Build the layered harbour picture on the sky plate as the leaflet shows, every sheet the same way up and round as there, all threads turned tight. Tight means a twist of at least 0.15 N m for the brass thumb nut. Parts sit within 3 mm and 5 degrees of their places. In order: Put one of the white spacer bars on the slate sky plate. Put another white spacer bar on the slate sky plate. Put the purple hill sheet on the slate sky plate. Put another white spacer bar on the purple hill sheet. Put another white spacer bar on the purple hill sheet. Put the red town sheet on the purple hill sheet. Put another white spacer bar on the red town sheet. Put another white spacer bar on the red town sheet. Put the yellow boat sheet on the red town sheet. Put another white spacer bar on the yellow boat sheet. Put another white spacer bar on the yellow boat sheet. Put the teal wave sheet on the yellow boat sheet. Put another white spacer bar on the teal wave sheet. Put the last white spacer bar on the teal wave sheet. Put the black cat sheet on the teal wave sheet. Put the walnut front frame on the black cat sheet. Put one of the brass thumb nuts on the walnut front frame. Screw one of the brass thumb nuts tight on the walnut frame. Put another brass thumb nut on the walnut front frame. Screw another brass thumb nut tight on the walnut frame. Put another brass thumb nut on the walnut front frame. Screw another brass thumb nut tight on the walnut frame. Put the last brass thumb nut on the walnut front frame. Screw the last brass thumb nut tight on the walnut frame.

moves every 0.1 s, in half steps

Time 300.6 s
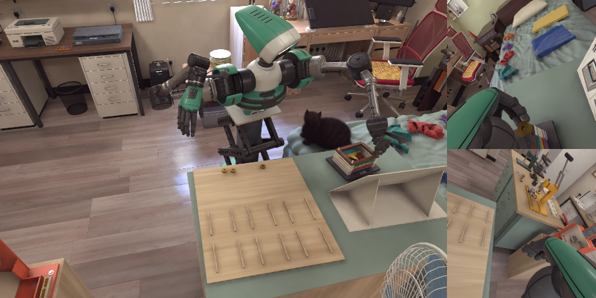C542 R473654461500600500474500403096t515488623i521606624m504606625r487607622l472604602e427662522 L669707480500600500412500452017t516470624i524439625m507437625r490460563l479461557e651637547

L498502504502618500500t500487496i499506498m499505498r500500497l501499498e563502596
L500500504500614500500l501499498
L502500504500608500500i499507498r500500497l500500498
L500500504500604500500t499488497r500499497l500500498e545534595
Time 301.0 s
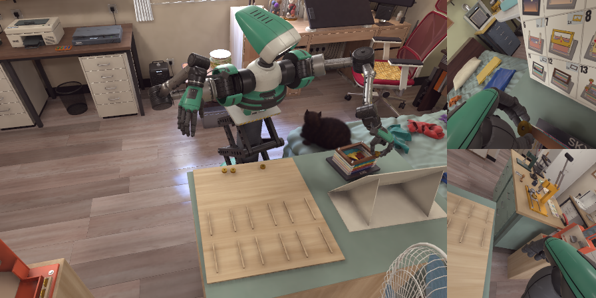C542 R473654461500600500474500403096t515488623i521606624m504606625r487607622l472604602e427662522 L669707480500600501405500530017t516470624i524438625m506437625r490460560l479460554e663638566

L500500502500600500500
L502500502500598500500r500499498l500499498
L502500504500596502500
L504502504500596502500
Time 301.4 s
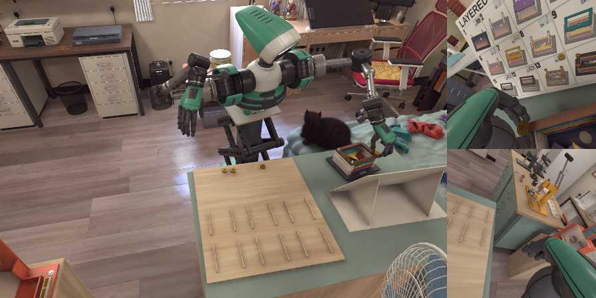C542 R473654461500600500474500403096t515488623i521606624m504606625r487607622l472604602e427662522 L668707480500600501447499585016t516469624i524438625m506436625r490459558l478459552e669645583

L504500502500594502500r500499499l500499499e505518540
L504500502500590502500
L504500502498588502500
L504500502498586502500r500499499
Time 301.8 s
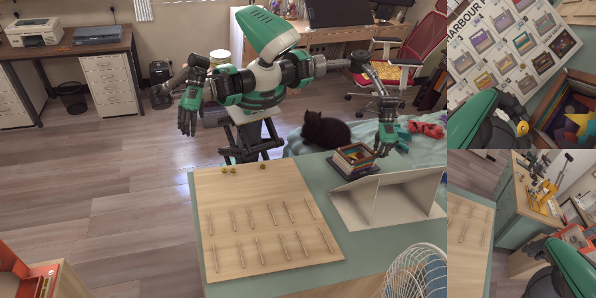C542 R473654461500600500474500403096t515488623i521606624m504606625r487607622l472604602e427662522 L669707481501600500510500599017t515469624i524438625m506437625r490458557l478458551e670649588

L504500500500586502500e502540470
L504500500502594502500e498546448
L504500500502606502500
L502500500500612504500
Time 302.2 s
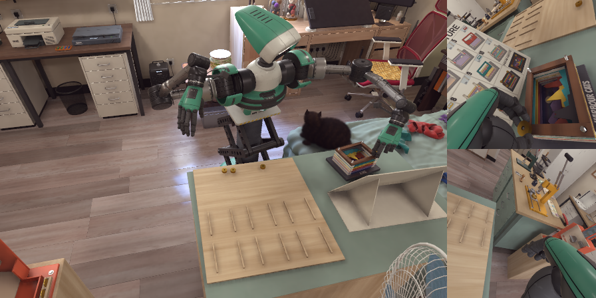C542 R473654461500600500474500403096t515488623i521606624m504606625r487607622l472604602e427662522 L669707481502600500572499569017t516469624i524438625m506437625r490458556l478458551e669656578

L502498498500612504500
L502498498500586502500
L500498498502542502500
L500498500502512502500
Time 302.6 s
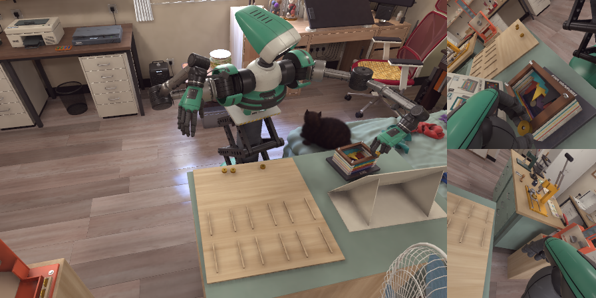C542 R473654461500600500474500403096t515488623i521606624m504606625r487607622l472604602e427662522 L670707481500600500596500528017t517469624i524438626m506437625r490458556l478458551e664658560

hold
Lt498488496
Lt499494498i499504499m500502499
Lt501500500i500501500m500501500
L500496498500482500500t500501500i500499500m500499500
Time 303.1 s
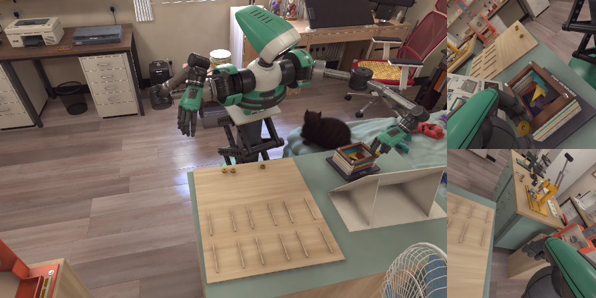C542 R473654461500600500474500403096t515488623i521606624m504606625r487607622l472604602e427662522 L670707481500600500596500527018t517470624i524437626m506437625r490458556l478458551e664658560

L500492500500452500500t500501500i500498500m500498500e522490557
L500492502500420500500t499501500i500497500m500497500e532486588
L498496504500398500500t499502500i500497500m500497500e530486606
L498500502500392500500t500503500i500497500m500497500
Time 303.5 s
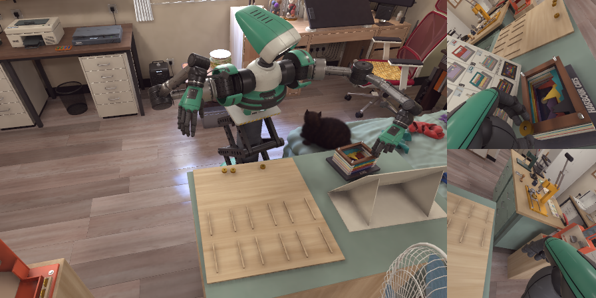C542 R473654461500600500474500403096t515488623i521606624m504606625r487607622l472604602e427662522 L670706480501600501571499570023t517472624i525434626m506434625r490458556l478458551e669656575

L498498500498396500500t499503500i500496500m500497500r500500503l501502502
L498500500498400502500i499497500r500501504l500501503
L498500500498404500500t499501500i499499500r500503504l500502506
L500500500498406500500r500501505
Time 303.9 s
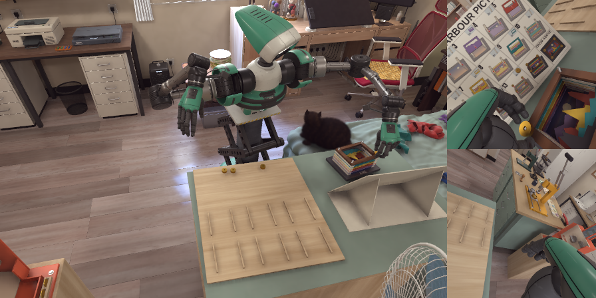C542 R473654461500600500474500403096t515488623i521606624m504606625r487607622l472604602e427661522 L669706481500600501507499600029t516475624i524431626m506431625r490459560l478460555e670654588

L500500500498406500500l500500503e500486500
L500500500500402498500r500500504l501500502
L500502500502396498500m501500500
L500498498500390498500e489478437
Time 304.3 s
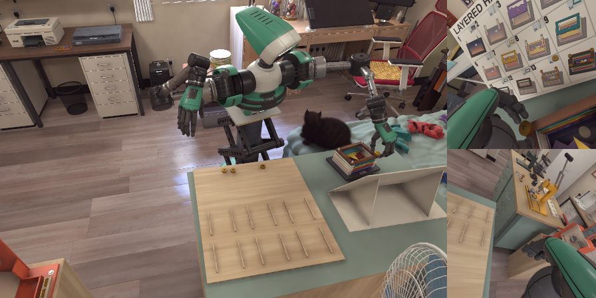C542 R473654461500600500474500403096t515488623i521606624m504606625r487607622l472604602e428662521 L669706480499600500441499581029t516475624i524431626m506431625r490460565l479460558e670652585

L500500500500386498500r500500501l500500501
L500500500500384498500e473478400
L500506500502386498500
L500506498502390500500
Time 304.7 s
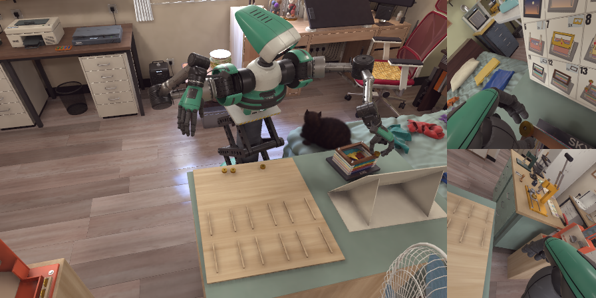C542 R473654461500600500474500403096t515488623i521606624m504606625r487607622l472604602e427661522 L669706480499600499403500523029t516475624i524431626m507431625r490460566l479461559e665648567

L498506500504410500500e464504418
L498504502504450500500
hold
L500500502
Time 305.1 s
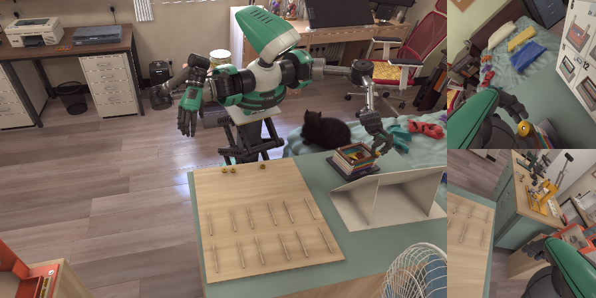C542 R473654461500600500474500403096t515488623i521606624m504606625r487607622l472604602e427662522 L669707480500600500404500472029t515475624i524431626m507431625r490460566l479461559e661649556

hold
hold
L498498498t500499500i500503500m500502500
Lt500493500i500507500m500507500
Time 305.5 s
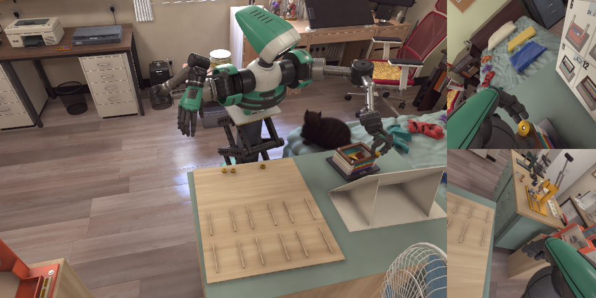C542 R473654461500600500474500403096t515488623i521606624m504606625r487607622l472604602e427662522 L669707480500600500404500472028t515475624i524432626m507431625r490460566l479461559e661649556

L500498498t500489500m500511500
L500498500500504500500t500493500i500507499m500505500
L500498500500532500500t500500499i500503499m499501499
L500500500500564500500t501490497i499507498m499506497r500500499l500500499
